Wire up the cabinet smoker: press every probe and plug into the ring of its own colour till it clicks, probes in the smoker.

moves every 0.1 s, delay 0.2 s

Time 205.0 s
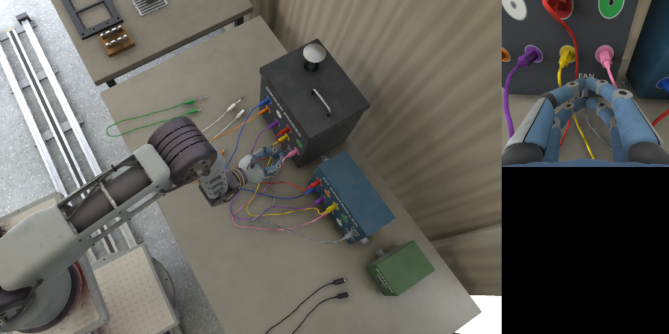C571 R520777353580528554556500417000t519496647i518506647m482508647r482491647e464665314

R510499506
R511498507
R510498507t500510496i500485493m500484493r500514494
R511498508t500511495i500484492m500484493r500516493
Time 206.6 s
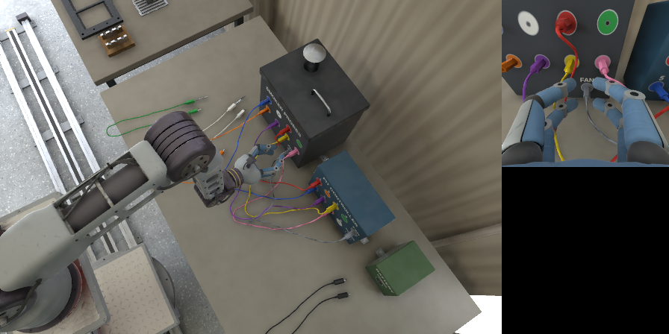C571 R515768351579528555557500418029t519477647i518523647m482522647r482478647e463655314

R483453500499493501500t500501500i500499500
R477458500499492501500t500501500i500497500
R467475501499492501500i500497500
R457492503499491501500
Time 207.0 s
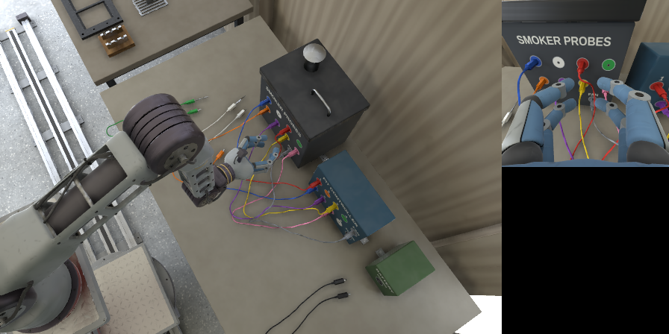C571 R507748351573530561564499423032t519477647i518525647m482523647r482477647e460634310

R454509505499491501500
R454518504499491501500
R455524504499492501500
R456526504499493501500
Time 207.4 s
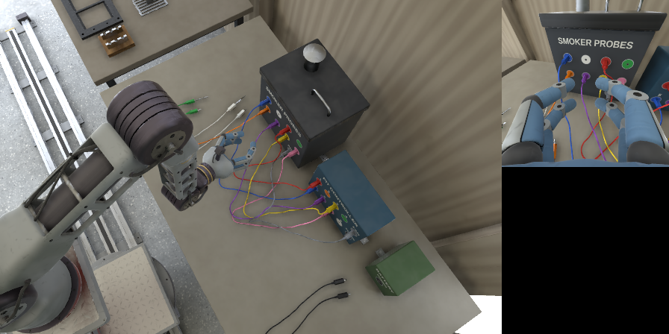C571 R488749352564532570574499432030t519477647i518523647m482523647r482477647e456635315

R461531505499493501500
R468537505500494501500
R480542506
R489543506
